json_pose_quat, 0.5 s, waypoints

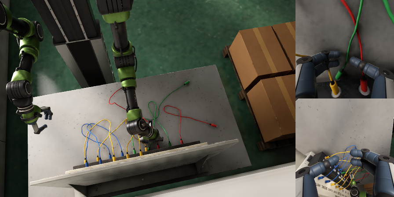R 320 -201 1063, 9 24 -97, -94 34 -1, 24, tips 0 -21 129, 12 20 131, -12 20 130. L 462 285 855, 7 -2 -100, 26 97 0, 21, tips 0 20 130, 12 -17 131, -12 -19 131. Base. Camera 724 216 2153, -37 7 -93, 19 98 0
{"right": {"position": [0.320, -0.201, 1.063], "rotation": [0.107, -0.570, 0.811, 0.071], "gripper": 0.024, "thumb": [0.000, -0.021, 0.129], "index": [0.012, 0.020, 0.131], "middle": [-0.012, 0.020, 0.130]}, "left": {"position": [0.462, 0.285, 0.855], "rotation": [0.038, 0.132, 0.991, -0.005], "gripper": 0.021, "thumb": [0.000, 0.020, 0.130], "index": [0.012, -0.017, 0.131], "middle": [-0.012, -0.019, 0.131]}, "base": [0.000, 0.000, 0.000]}

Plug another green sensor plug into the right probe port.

{"right": {"position": [0.321, -0.200, 1.063], "rotation": [0.108, -0.570, 0.811, 0.071], "thumb": [0.000, -0.022, 0.129]}, "left": {"position": [0.462, 0.290, 0.850], "rotation": [0.036, 0.132, 0.991, -0.006], "index": [0.012, -0.018, 0.131]}}
